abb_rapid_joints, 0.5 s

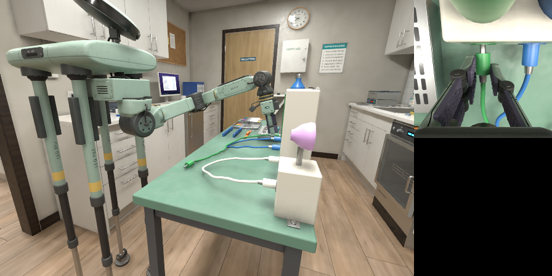R joints -76 99 73 86 -96 -93 -11, 747 298 949, 26 0 -97, 0 -100 0, 20. Torso joints 588. Base. Camera 796 -627 1154, -37 89 -26, 93 38 0
MoveAbsJ [-76.4,99.3,73.3,85.8,-95.5,-92.6,-11.4], vmax, fine, tool0;
g_MoveTo 19.7;
Set_torso [588.5];
Set_base [0.0,0.0,0.0];

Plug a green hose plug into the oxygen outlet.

MoveAbsJ [-72.9,99.4,73.9,81.3,-94.4,-92.5,-10.1], vmax, fine, tool0;
g_MoveTo 0.0;
Set_base [-0.4,-0.1,0.0];
